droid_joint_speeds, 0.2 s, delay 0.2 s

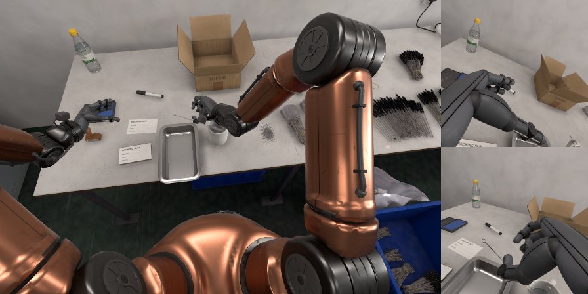R joints -4 52 0 117 -27 -42 36, 526 24 218, 14 69 -71, 98 -2 18, 14, tips 14 21 90, 14 58 92, 5 36 62, -8 34 55. L joints 31 41 -6 108 103 53 -77, 533 268 263, 33 -90 -30, -91 -38 16, 81, tips 13 10 103, 18 -89 104, 3 -89 105, -11 -90 102. Torso joints 177. Camera 46 -8 809, 50 -7 -87, -13 -99 0

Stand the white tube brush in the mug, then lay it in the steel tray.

[-0.14, 0.15, -0.04, -0.18, 0.24, 0.11, -0.06, 0.83, 0.000, 0.000, 0.000, 0.000, 0.000, 0.000, 0.000, 0.000, 0.000, 0.000, 0.000, 0.000, 0.00, 0.01, 0.00, -0.01, -0.01, 0.00, 0.01, 0.00, 0.000, 0.000, 0.000, 0.000, 0.000, 0.000, 0.000, 0.000, 0.000, 0.000, 0.000, 0.000, 0.000]
